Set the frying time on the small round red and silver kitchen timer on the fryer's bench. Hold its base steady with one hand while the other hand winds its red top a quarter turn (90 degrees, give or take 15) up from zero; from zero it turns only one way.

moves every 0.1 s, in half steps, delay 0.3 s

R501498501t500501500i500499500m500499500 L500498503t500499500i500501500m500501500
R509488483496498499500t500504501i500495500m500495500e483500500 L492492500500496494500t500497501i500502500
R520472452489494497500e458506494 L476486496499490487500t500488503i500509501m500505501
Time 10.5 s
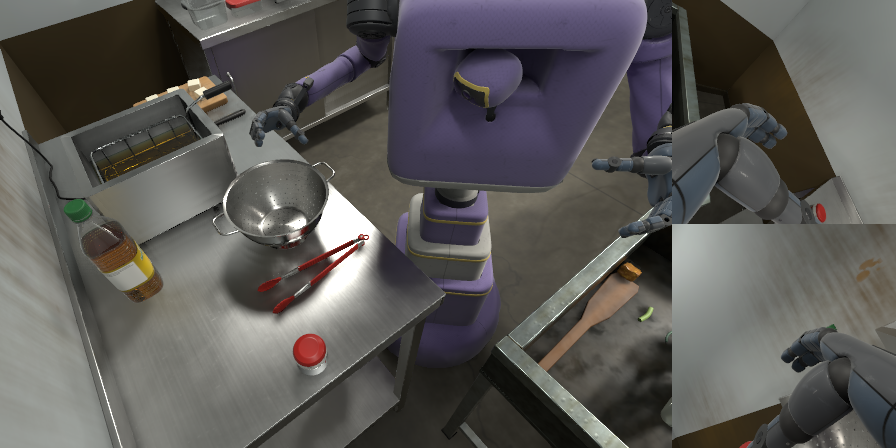C551 R459631416538514409418460460083t517489604i526592607m507592607e512635517 L590608345402513483479464591083t517511604i526408607m507408607e661652410

R527460422484492496500t500506501i500495500m500495500e434516481 L459482490499486482500t500493502i500503500m500502500
R534452404483490494500t500504501i500499500m500499500e422532459 L449484486499482476500t500487502i500508501m500503500
R540450395484490496500t500509502i500495501m500498501 L445490484497482475500t500499500i500501500m500499500
R543450393484490499500t500501500i500499500m500499500 L442496484497482475500t500506499m500500499
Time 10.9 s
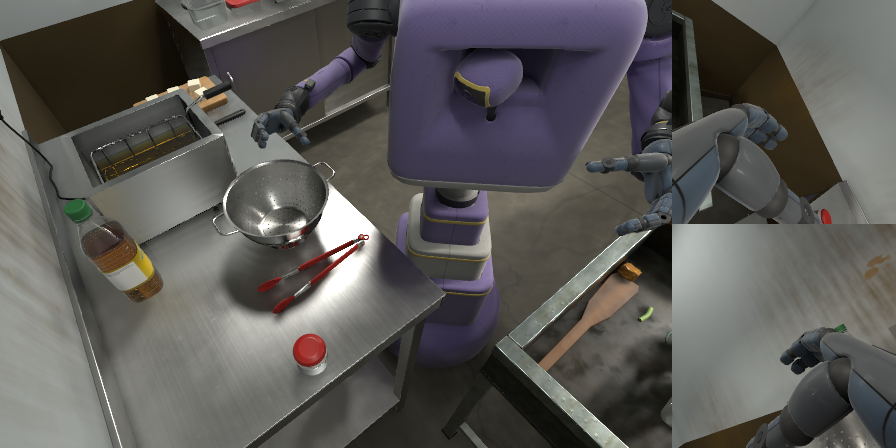C551 R462627409541509409418458460079t517493605i526587607m507587607e507636517 L587607344404519478473466590077t517504606i526412607m507412607e658651406

R543452393486488500500t500506501i500495500m500498500 L439502484499484476500i500499499e448466445
R543456393489490503500t500510501i500492500m500496500 L436512484499486476500e468456442
R544462388493490504500t500513501i500490500m500495500 L435524480499488476500e478452446
R543466387496490507500t500494499i500501500m500501500 L432534480499492479500e476454453
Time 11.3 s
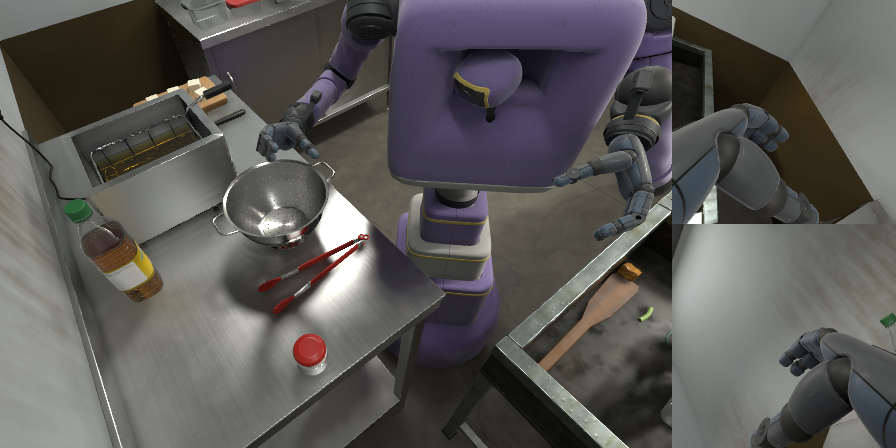C551 R470616386548497412421456458071t517499606i526585607m507585607e490644504 L574606339413536466455474585074t517503606i526413607m507413607e644647393

R540472390500490511500 L431544479500496480500e469464466
R537480395506490514500 L429552477499498482500e458482483
R533488403510492516500 L428556479497500486500e453494496
R527496411514494517500 L432560480499504487500
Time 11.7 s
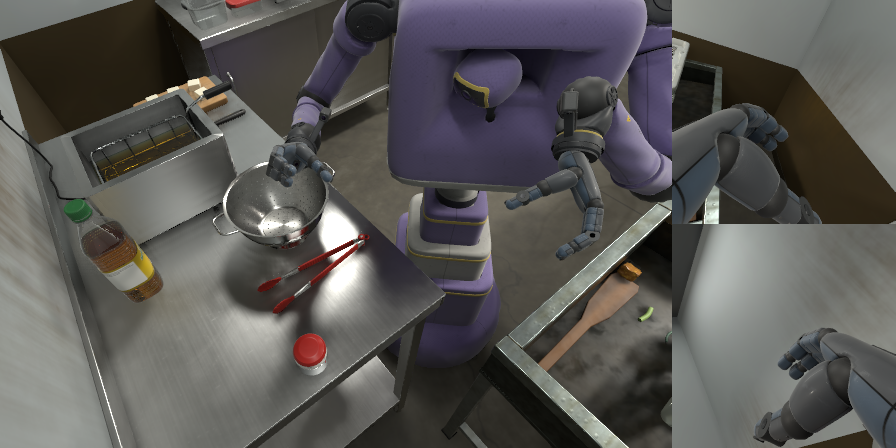C551 R481609358556495417427449454065t517501607i526582607m507582607e467648473 L558615334425551458444484581078t517506606i526413606m507413606e636635380

R521504419517494520500 L435564480499508490500
R517510429520494520500 L439564481497510494500
R511516441523494520500 L445560484499510499500
R506520452524494521500 L452554486499512499500e477498506
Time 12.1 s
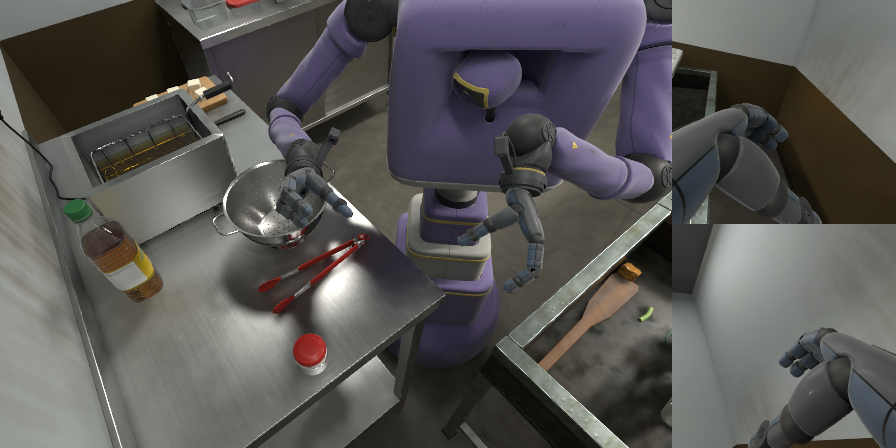C551 R486608339560508420435446446071t517497606i526583607m507583607e455640456 L544627329430558459444491582078t517506606i526413606m507413606e628634379

R500524460524496521500 L456550487497514500500e482496501
R499526467524498521500 L460544489497514503500e483498503
R497528475525496520500 L462542490497514503500
R493528479527496518500 L463538491497516503500e484494499
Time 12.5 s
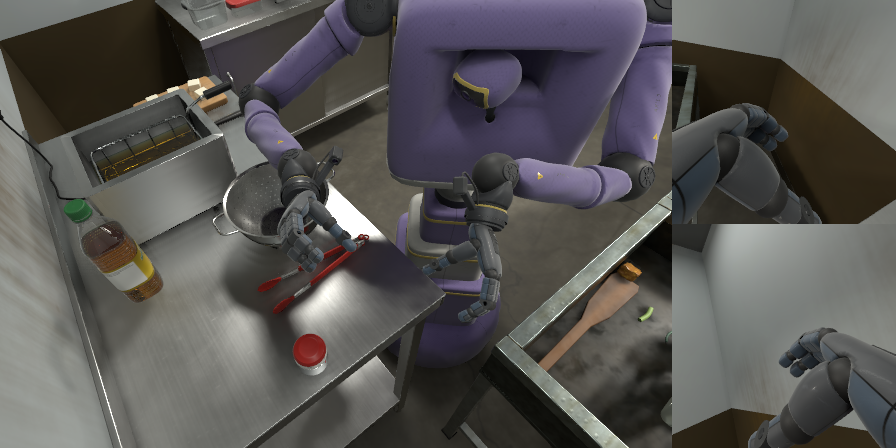C551 R488614326560533427448447433071t517497606i526583607m507583607e443620440 L530642325427559465452494588078t517506606i526413606m507413606e621635381

R492532483527498518500 L466538491499516504500e489486489
R492534486527498518500 L469534491497516506500e490480484
R489536489527496518500 L470530493497516506500e489478486
R486536491527496518500 L472528494497516506500e484478487
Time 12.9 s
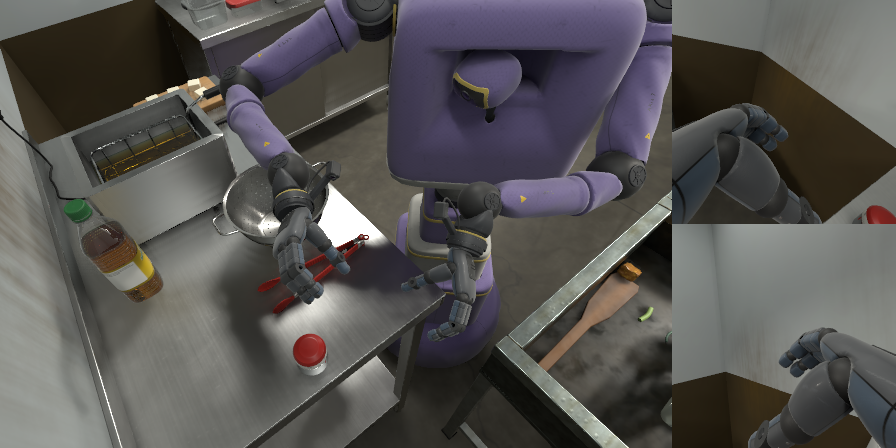C551 R486621321556552435455453424071t517497606i526583607m507583607e440610435 L522650323423557472462494592078t517506606i526413606m507413606e618635382

R483540494530496518500 L470528493496516507500e482478490
R482544496531498520500 L470528493494518508500e476478493
R477548500535498521500 L470524493496520510500e472480497
R473556504538496521500e516448459 L470522493494522511500e465486504
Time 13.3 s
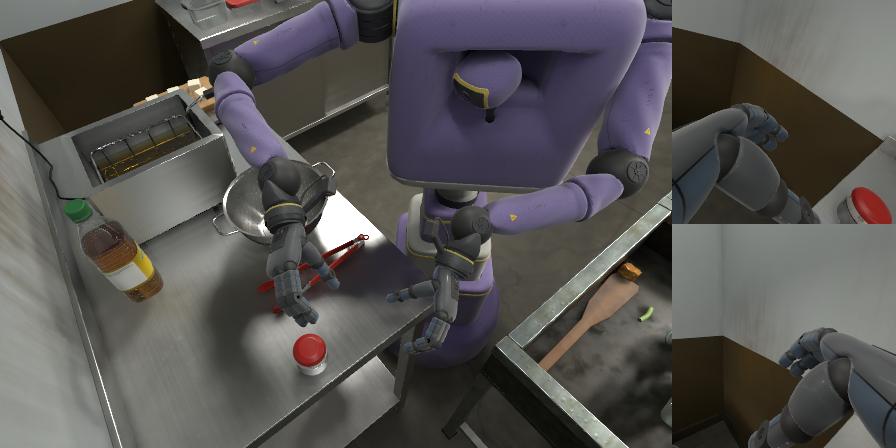C551 R481631318548573451464466413071t517497606i526583607m507583607e438596428 L514658321417552481475495597078t517506606i526413606m507413606e614629378

R472556506538496521500 L472520494494522511500e456494515
R469556508538496521500 L472516494494522511500e448498524
R475546511531496517500 L477510497496518510500e446498528
R484532510523498511500 L487508501496514507500
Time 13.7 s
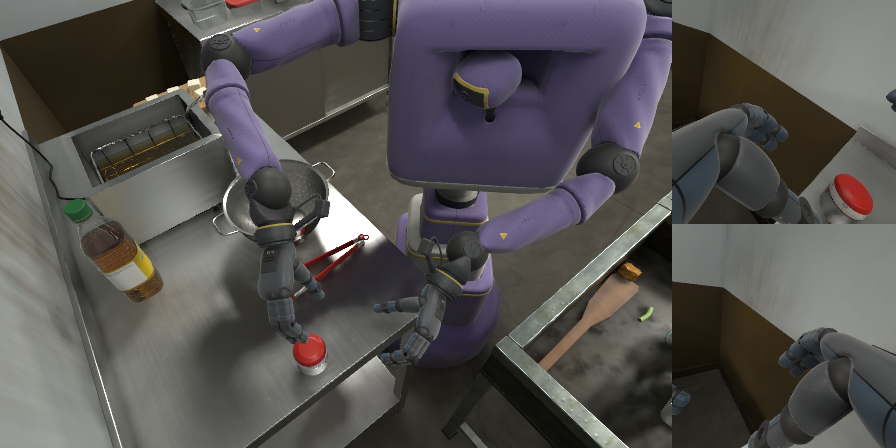C551 R474644319536590475470485406071t517497606i526583607m507583607e441586420 L506664319411545493491498600078t517506606i526413606m507413606e607627380

R493516507513500507500 L496504504
hold
R503500503501500501500 L504496504500500500500
hold
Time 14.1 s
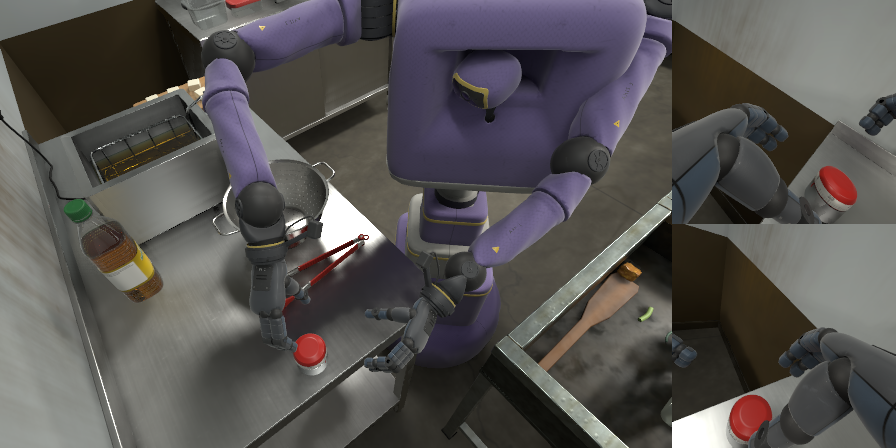C551 R470651321528596491472499404071t517497606i526583607m507583607e444584416 L502666318408540501501500600078t517506606i526413606m507413606e600627384

hold
hold
hold
hold
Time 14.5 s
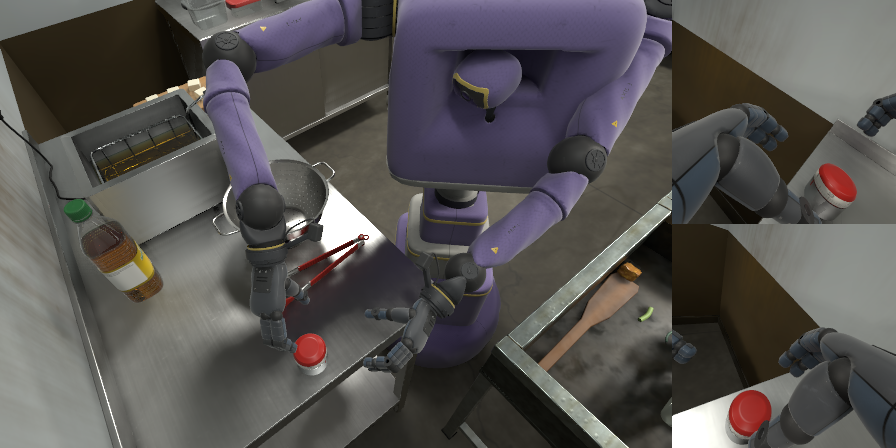C551 R469652321527596492472500404071t517497606i526583607m507583607e444584415 L502667318408540501502500600078t517506606i526413606m507413606e599627385

R504494504
R504492504
hold
R503496503
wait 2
L503494503
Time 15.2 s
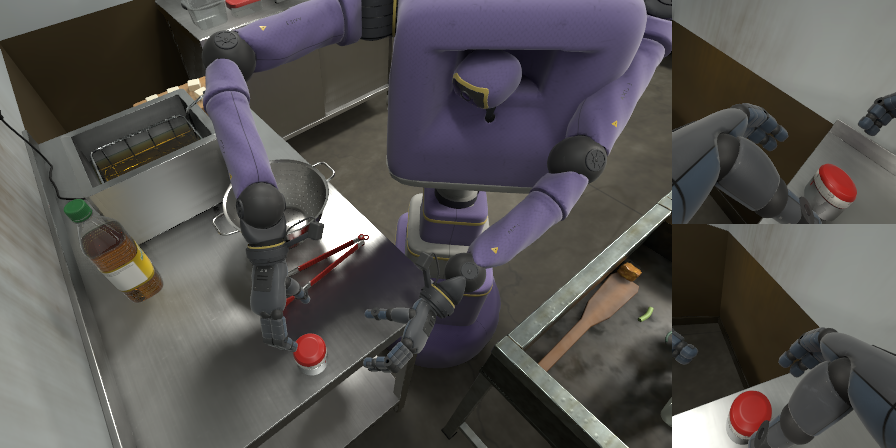C551 R470652321527596492472500404071t517497606i526583607m507583607e444584415 L502666318408540501501500600078t517506606i526413606m507413606e599627385

R503496503
Re500506497 Le504502493
Re499510499 Le511508486
Re497512500 Le516510482
Re497512500 L504492501e516510482
Re497512500 Le516512479
Re497514500 Le517512477
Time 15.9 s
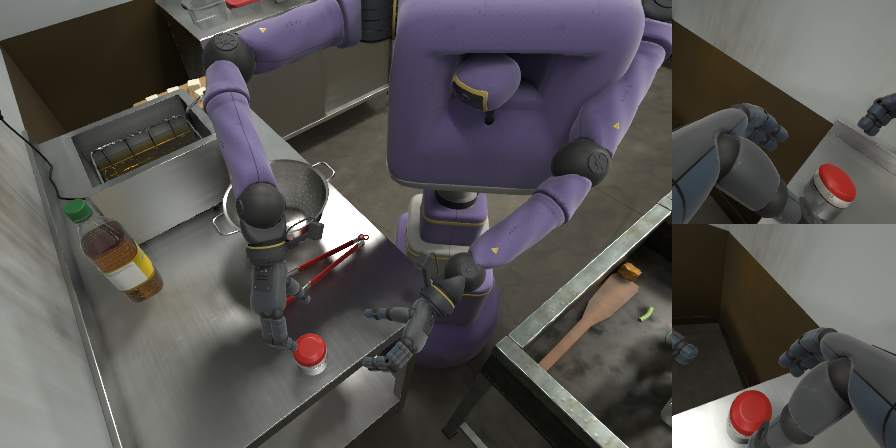C551 R470652321527596492472500404071t517497606i526583607m507583607e444585416 L502666318408540501501500600078t517506606i526413606m507413606e601628382

R503494503e496518501 Le516514476
Re496520501 Le516516476
Re496522501 Le517516475
Re496526501 Le516516473
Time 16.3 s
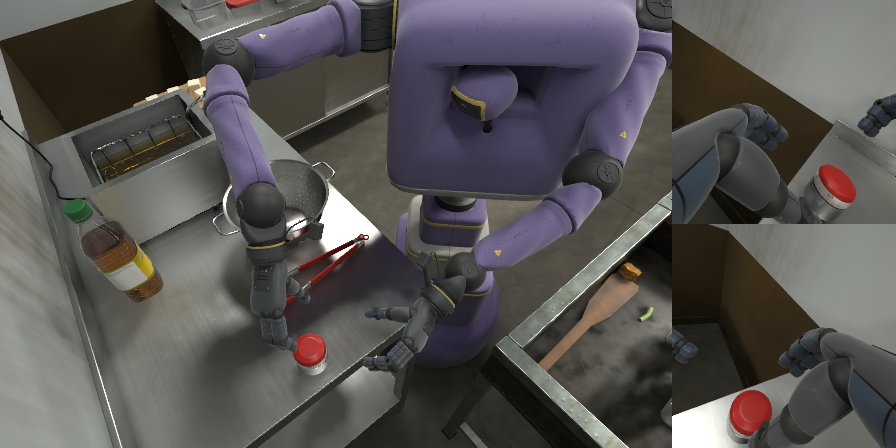C551 R470652321527596492472500404071t517497606i526583607m507583607e443587416 L502666318408540501501500600078t517506606i526413606m507413606e605631378

R504496504e494528503 Le516518473
Re496528501 Le514518472
Re494528500 Le513518473
Re496528499 Le511518475
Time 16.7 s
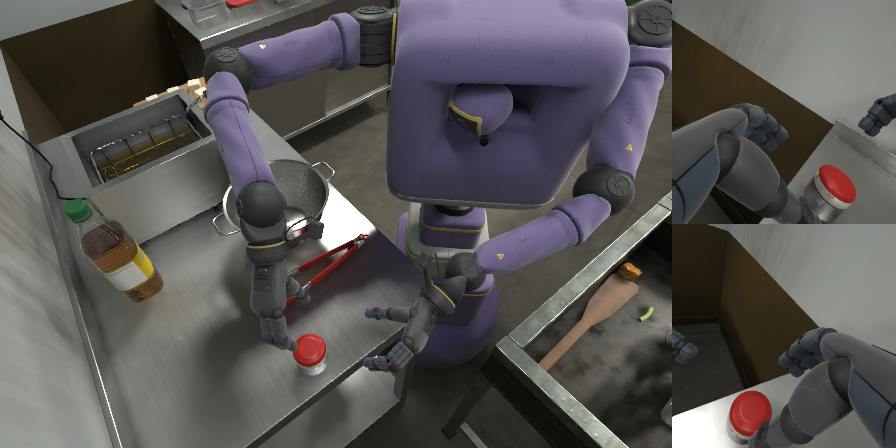C551 R470652321527596492472500404071t517497606i526583607m507583607e441593418 L502666318408540501501500600078t517506606i526413606m507413606e610636371

Re496530499 L503496503e510520476
Re496530499 Le510520476
Re496532499 Le510520476
Re494532497 L503496503e507520476
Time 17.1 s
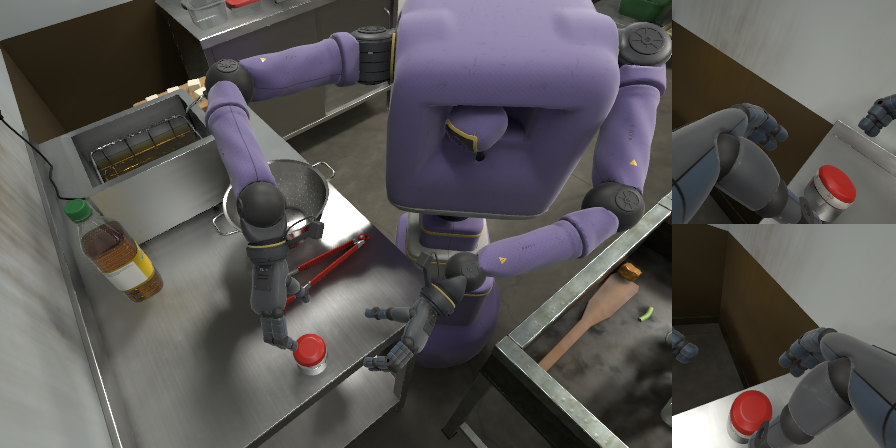C551 R470651321527596492472500404071t517497606i526583607m507583607e439600419 L502666318408540501501500600078t517506606i526413606m507413606e613640365

R503496503e496532496 Le506520477
Re496532496 Le506520477
Re497532494 Le506520477
Re497532494 Le504520479
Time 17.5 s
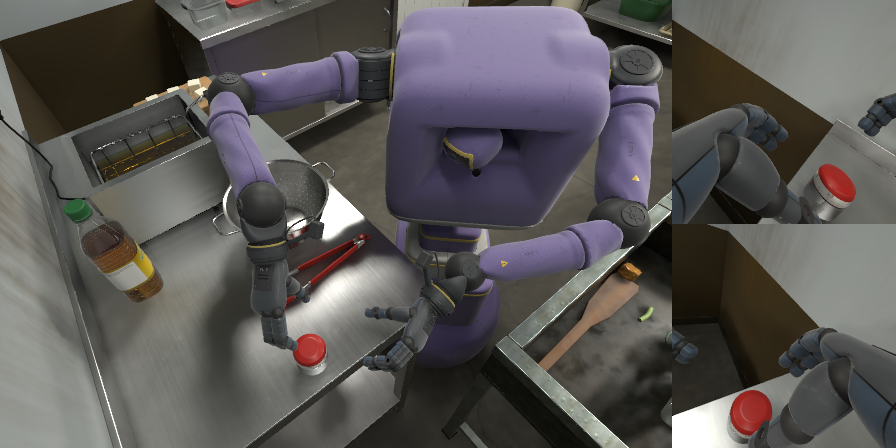C551 R470651321527596492472500404071t517497606i526583607m507583607e438606419 L502666319408540501501500600078t517506606i526413606m507413606e615645360

R503496503e497532494 L503496503e503520480
Re499532493 L503498503e503520480
R503498503e497530492 Le501518479
Re499530490 Le501518479
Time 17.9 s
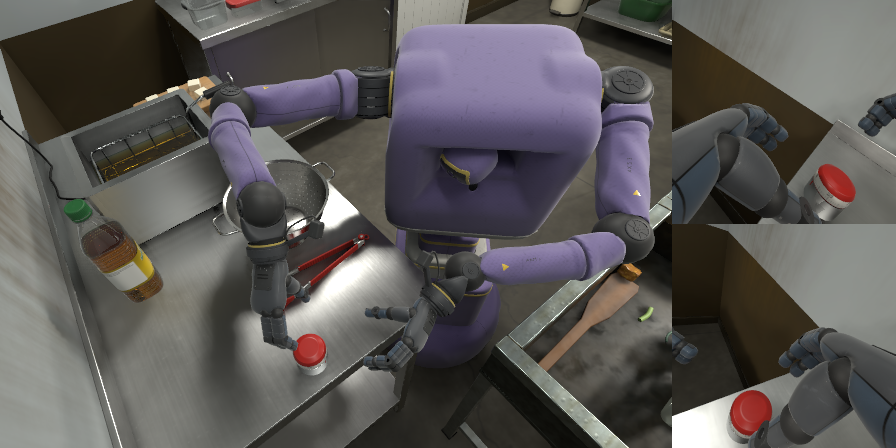C551 R470651321527596492472500404071t517497606i526583607m507583607e437613419 L502666319408540501501500600078t517506606i526413606m507413606e616649355

Re499526490 Le500516483
Re500522492 L503498503e499514487
Re500518492 Le499512490
R503500503e500516492 Le499512490
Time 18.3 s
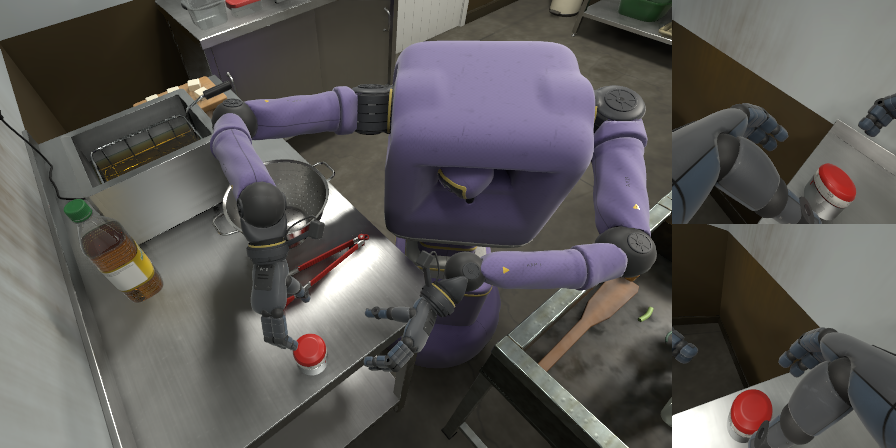C551 R470652321527596492472500404071t517497606i526583607m507583607e436620418 L502666318408540501501500600078t517506606i526413606m507413606e617653351

Re500516492
hold
Re501506493 L501498501e499506496
hold
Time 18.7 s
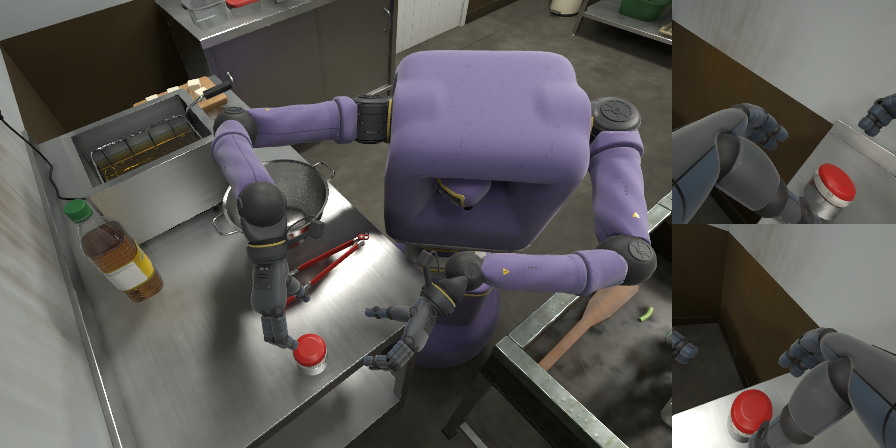C551 R470652321527596492472500404071t517497606i526583607m507583607e436623417 L502666319408540501501500600078t517506606i526413606m507413606e617655349

hold
hold
L503498503
hold
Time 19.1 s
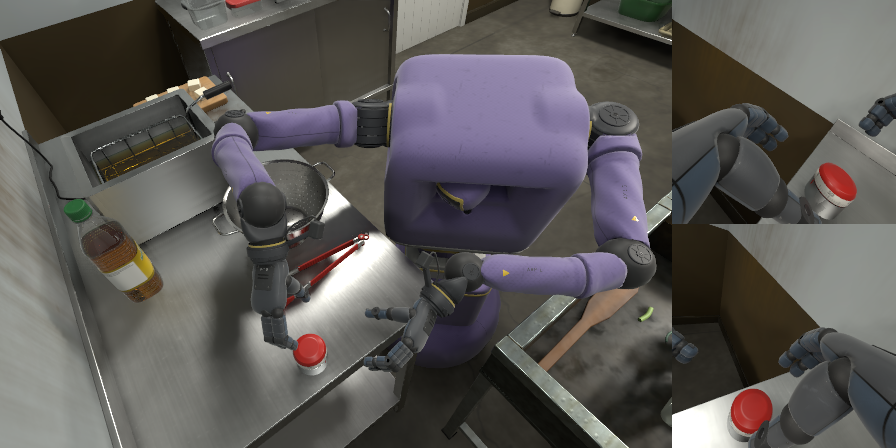C551 R470652321527596492472500404071t517497606i526583607m507583607e436624417 L502666318408540501501500600078t517506606i526413606m507413606e617656348

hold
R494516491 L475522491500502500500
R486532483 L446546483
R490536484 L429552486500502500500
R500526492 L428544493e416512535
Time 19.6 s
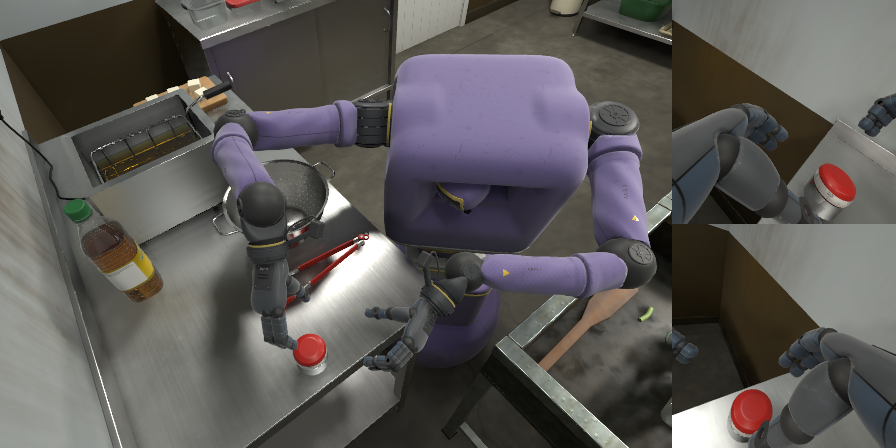C551 R470652321527596492472500404071t517497606i526583607m507583607e436625416 L502666318408540501502500600078t517506606i526413606m507413606e615657349

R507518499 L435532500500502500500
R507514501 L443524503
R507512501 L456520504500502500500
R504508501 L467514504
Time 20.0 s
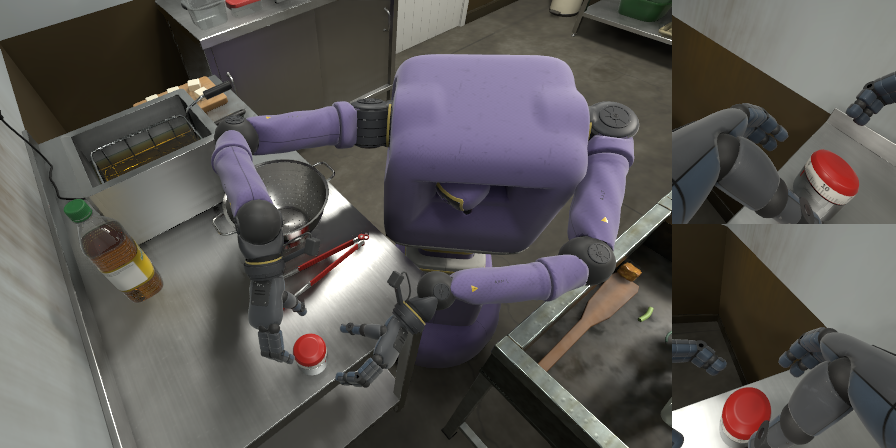C551 R468659318527596492472500404071t517497606i526583607m507583607e436627415 L486678315408540503503500600078t517506606i526413606m507413606e598660356

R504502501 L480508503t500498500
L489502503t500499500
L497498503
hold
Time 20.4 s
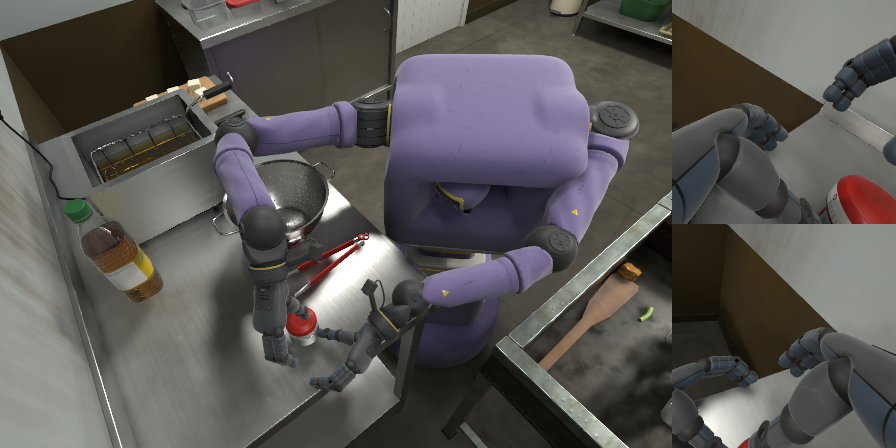C551 R469662318527596492472500404071t517497606i526583607m507583607e436628415 L477682316408540505505500600079t517507605i526413606m507413606e588661362

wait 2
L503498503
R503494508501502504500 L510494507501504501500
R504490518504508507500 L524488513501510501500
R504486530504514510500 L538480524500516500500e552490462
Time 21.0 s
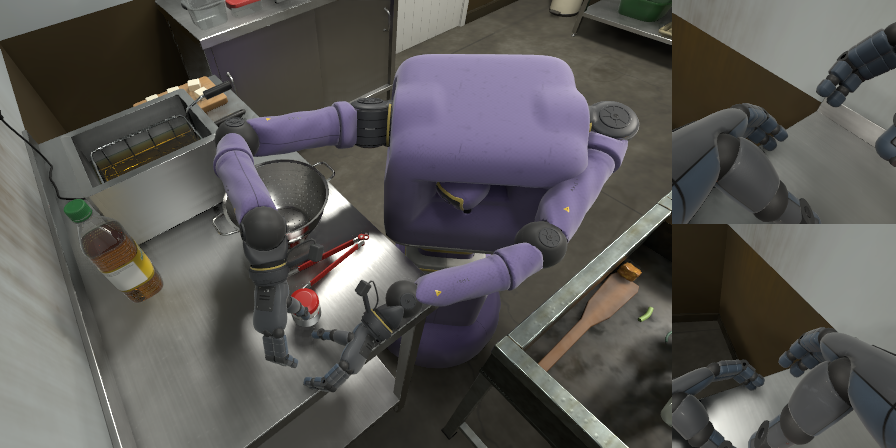C551 R469662318527596492472500404071t517497606i526583607m507583607e436628415 L475682316408540504505500600078t517506605i526413606m507413606e587660363

R504484541506520514500 L544474541499522501500e565486458
R503484548508524517500 L532476555499524501500e554482466
R504488550510524518500 L514486565500526500500e530482482
R504494550510524518500 L490494564500526500500
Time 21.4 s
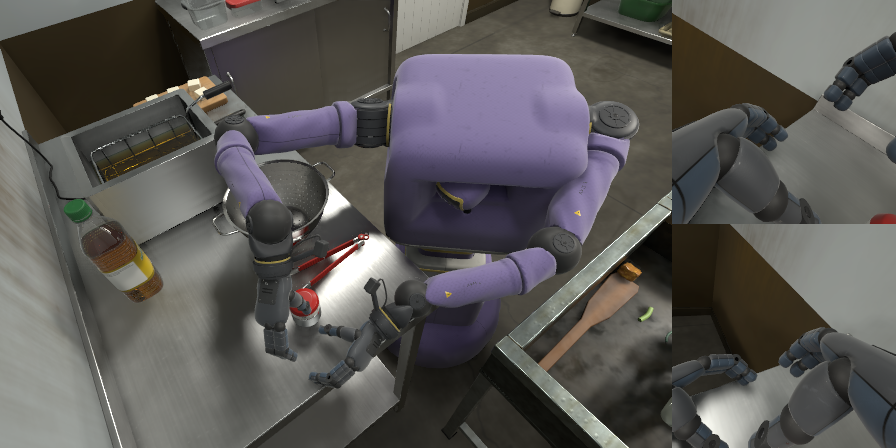C551 R469661321522597493467501406071t517497606i526583607m507583607e435626416 L479680318409540511511499599078t517506605i526413606m507413606e594660358

R504500550508524517500 L470506552500524500500
R504504544508522514500 L462514541500520500500e459494518
R503506537507520513500 L460514531500512500500e458502523
R503504528506514511500e506488494 L469512523e460504523
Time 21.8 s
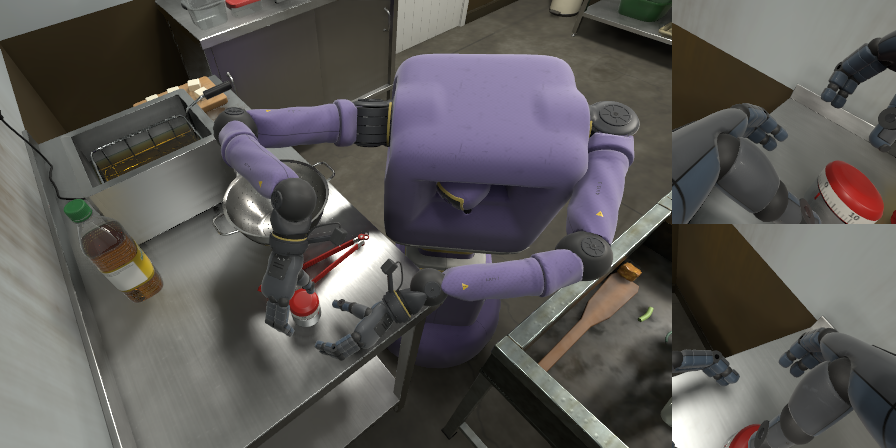C551 R469659333507600497448501414071t517497606i526583607m507583607e435623418 L481678333413539529532500595078t517506605i526413606m507413606e599656354

R504504521504510507500 L477508517e469504520
R504500513 L484504513e479502515
R503500506501502501500 L490504507e483502511
hold
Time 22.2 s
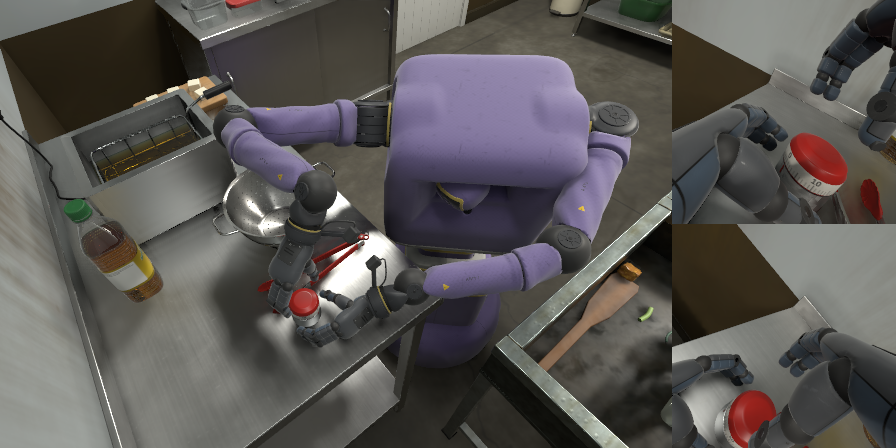C551 R468660340498600501437500422071t517497606i526583607m507583607e436621418 L473681339415539536539500592078t517506605i526413606m507413606e592657359

L501498504
hold
hold
hold
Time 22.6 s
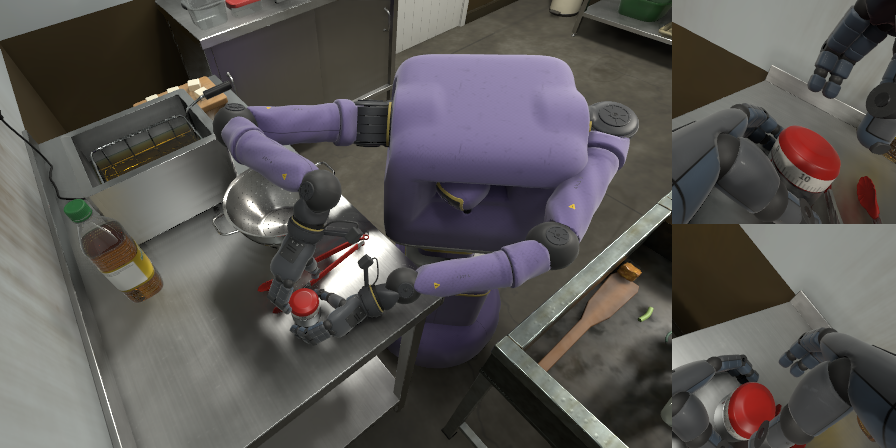C551 R469661341497600502436500423071t517497606i526583607m507583607e436621418 L471682339415539536539500592078t517506605i526413606m507413606e590657360

hold
hold
L507494504
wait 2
L503496503
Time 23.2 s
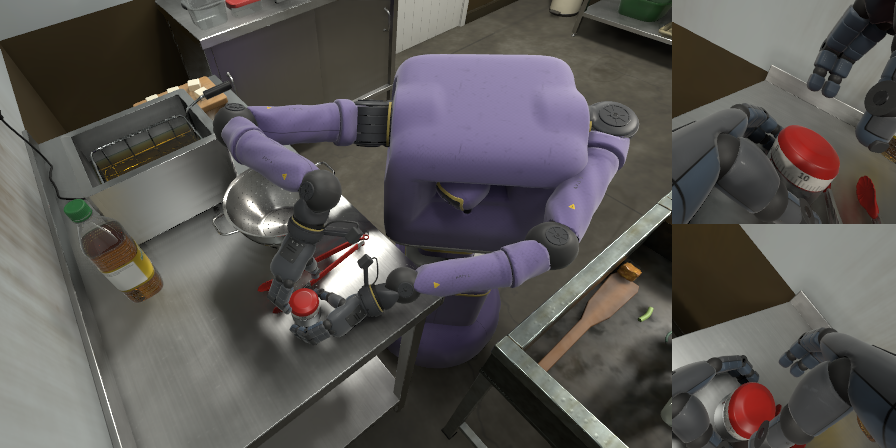C551 R469661341497600502436500423071t517497606i526583607m507583607e436621418 L471682340415539536539500592078t517506605i526413606m507413606e590657360

hold
Lt500499500i500502500m500502500
R503512503 Lt500494500i500506500m500506500
R504534504
R503546503 Lt500495500i500506500m500506500
R501540501 Lt500495500i500506500m500506500
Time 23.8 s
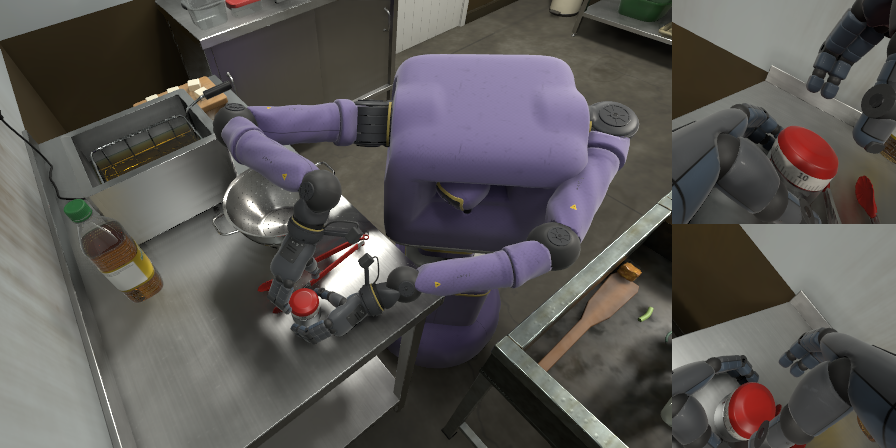C551 R469662341497600502436500423071t517497606i526583607m507583607e436621418 L471682340415539536539500592073t517504606i526415606m507415606e590657360

R501532501 Lt500494500i500506500m500506500
R503524503 Lt500494500i500506500m500506500
R503516503 Lt500499500i500501500m500505500
R503508503 Lt500498500m500501500
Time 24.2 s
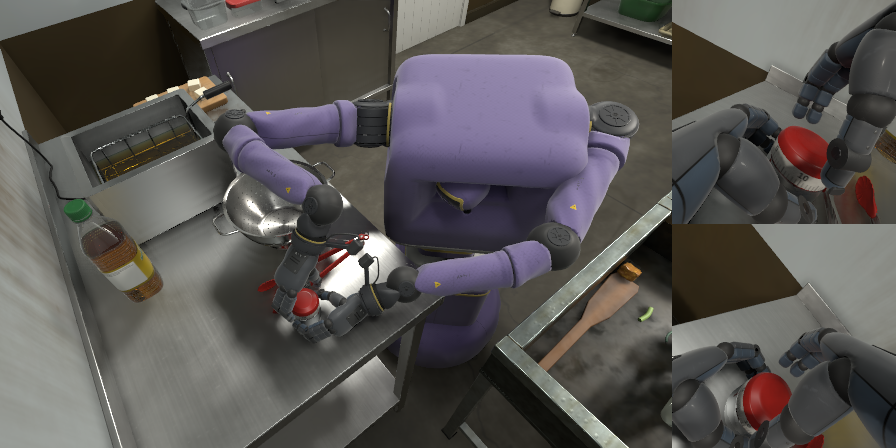C551 R469670341497600502436500423071t517497606i526583607m507583607e435624417 L471682340415539536539500592061t517499605i526422606m507422606e590657360

Lt500487500i500508500m500504500
R501498501 Lt501476499i500515499m500508500
Lt502469496i500520497m500511499
Lt502471496m500511499
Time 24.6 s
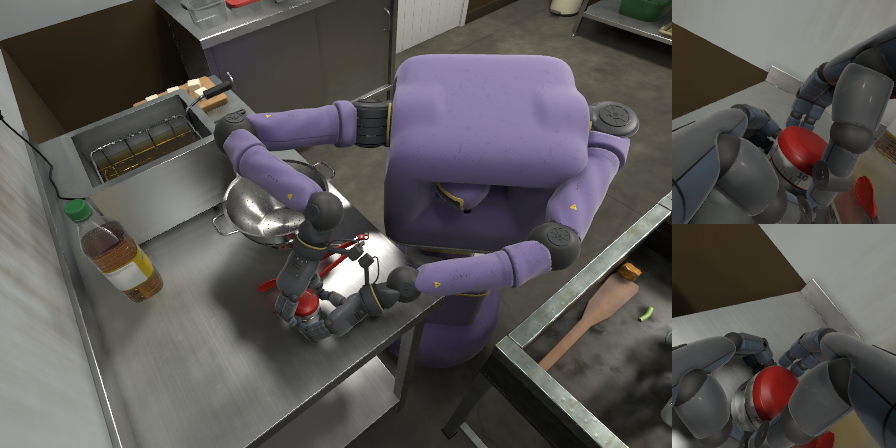C551 R469674341497600502436500423071t517497606i526583607m507583607e435626417 L471682340415539536539500592058t517497605i526424606m507424606e590657360

Lt502471496i500521496m500512499
Rt500504500i500496500m500496500
hold
Ri500496500m500496500
Rt500503500i500496500m500496500
Rt500503500i500496500m500496500
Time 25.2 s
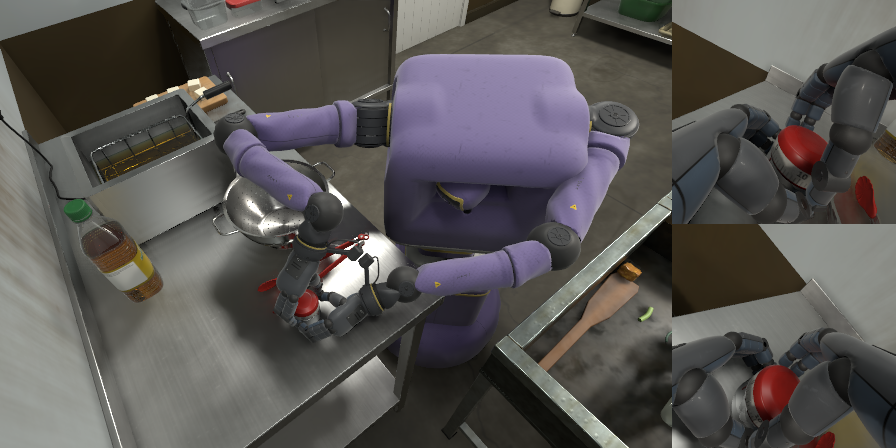C551 R469674341497600502436500423065t517499606i526581607m507581607e435626417 L471682340415539536539500592055t517495606i526424607m507424607e590657360

Rt500503500i500496500m500496500
Rt500503500i500495500m500495500
Rt500499500i500500499m500500499
Rt500510500i500493499m500497499
Rt501521499i500486498m500493499
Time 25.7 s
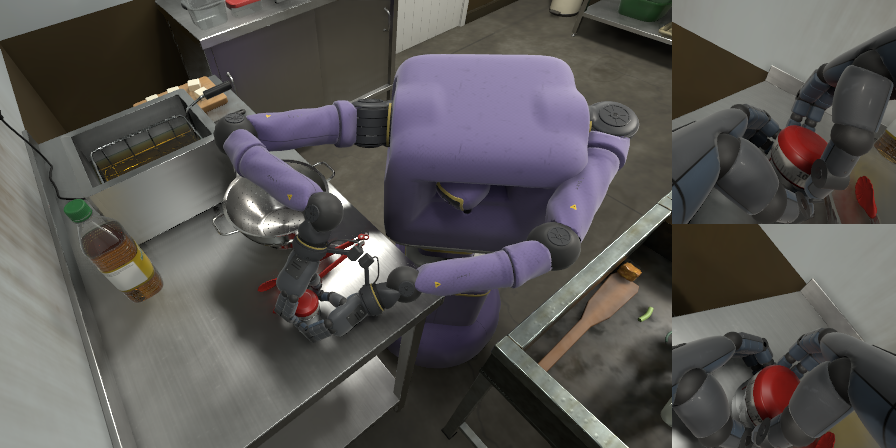C551 R469674341497600502436500423058t517502606i526576607m507576607e435626417 L471682340415539536539500592055t517495606i526424607m507424607e590657360

Rt501528497i500481497m500490499
hold
R503496503499510499500t502529496i500479496m500488499
R501496501499524499500t502528496
R501496501500538500500e518480468
R501496501500546500500
R501496501500552500500
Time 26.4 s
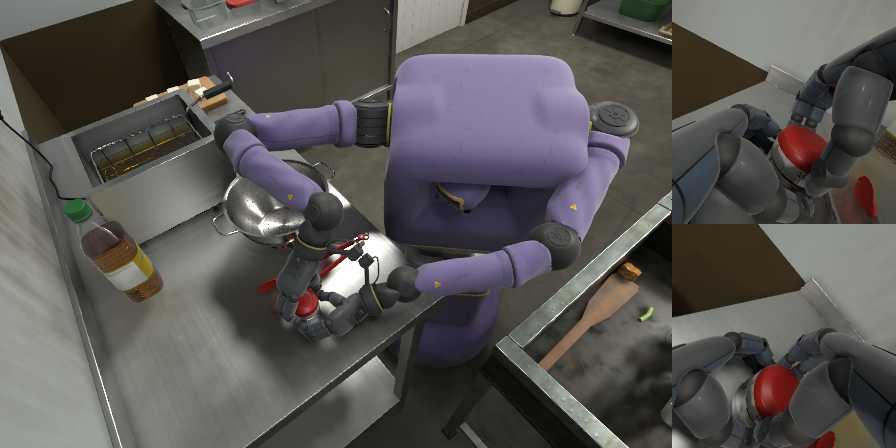C551 R469674341497600502434500425054t516505606i526575606m507575606e435626417 L471682340415539536539500592055t516495606i526424607m507424607e590657360

R501496501501552499500
R503496503501552499500
R503496503500552500500e528486460
R504496501500552500500e531476463
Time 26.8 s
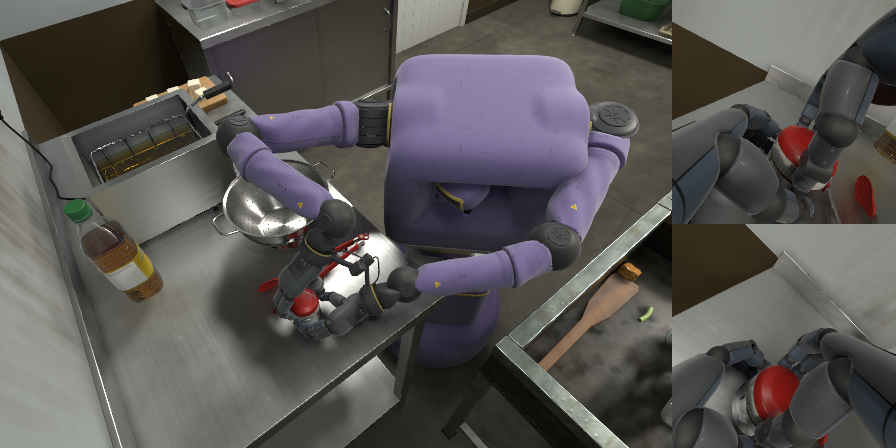C551 R469674341498600503414500450054t516504606i526574606m507574606e439623409 L471682340415539536539500592055t516495606i526424607m507424607e590657359

R504496501500552500500e533470468
R501496501501552499500t504529496i500480496e534472469
R501496501501552499500
R503496503500552500500e528488472
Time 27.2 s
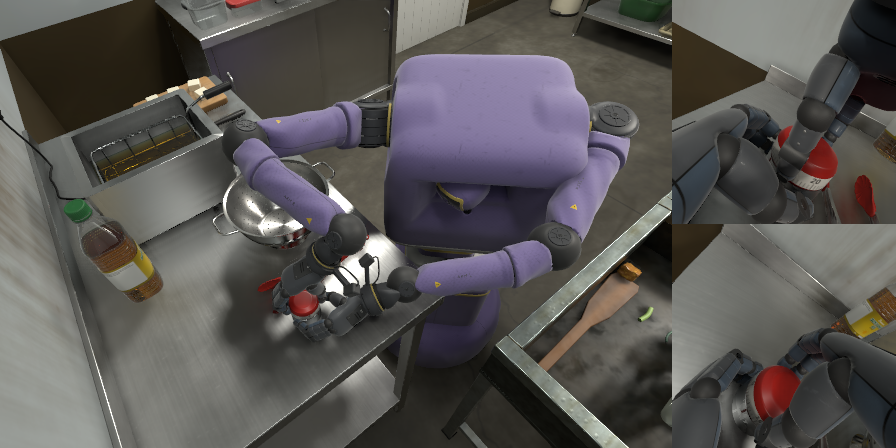C551 R469674341500600504400500491054t516505606i526574606m507574606e446618400 L471682340415539536539500592055t516495606i526425607m507425607e590657359

R503496503500552500500e528486475
R503496503499552499500e528488475
R501496501499552499500e530486476 Lt504471496
R501496501500546500500
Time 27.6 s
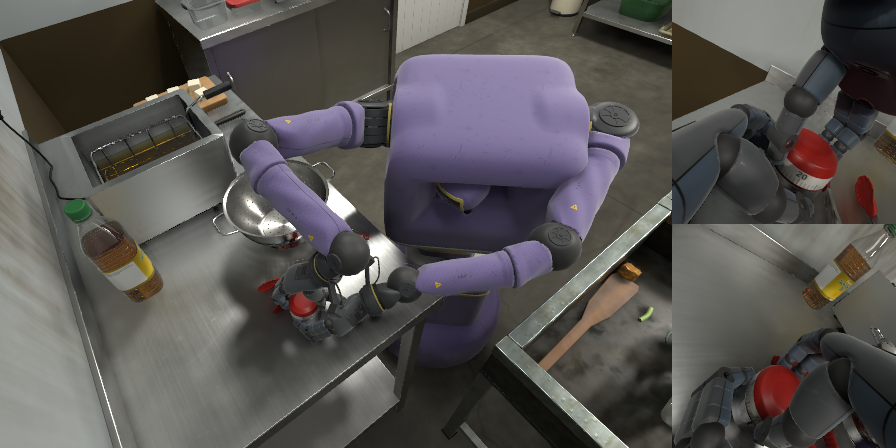C551 R469674341501600504404500530054t516505606i526574606m507574606e452614395 L471682340415539536539500592055t516495606i526425607m507425607e590657359

R503496500500536500500
R503496503499522499500
R503496503499510499500
hold
